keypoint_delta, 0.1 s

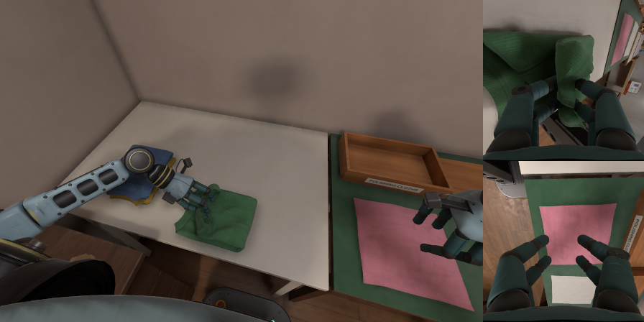R 388 403 128, 0 100 0, 27 0 96, 40, tips 19 -28 131, 19 28 131, -19 28 131, -19 -28 131. L -102 532 256, 68 70 -19, 68 -71 -19, 2, tips 19 12 129, 19 -7 127, -19 -7 127, -19 11 129. Base. Head 14 52. Camera 594, 0 78 62, 100 0 0

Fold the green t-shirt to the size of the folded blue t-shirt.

R500500500499500495501500504t500500500i500500501m500500500r500500500 L498504501497502500503496498t500478488i500527481m500528480r500467478 B500500500
